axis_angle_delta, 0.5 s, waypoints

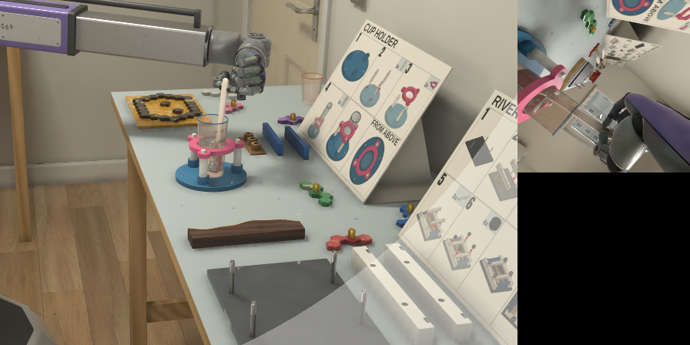R 734 -286 189, -69 -72 -2, 72 -69 0, 0, tips 17 37 104, 19 58 104, 7 33 70, -8 29 64, -17 31 56. Base. Camera 817 -1889 659, 0 93 -37, 100 2 4

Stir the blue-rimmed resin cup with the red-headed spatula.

position: -3.9 -1.6 0.0; rotation: -0.22 -0.85 0.48 0.1; thumb: 0.0 0.2 -0.3; index: 0.1 -0.5 -0.2; middle: 0.0 0.0 0.0; ring: 0.0 0.0 -0.1; little: 0.1 0.0 0.1
base: 0.0 0.0 0.0
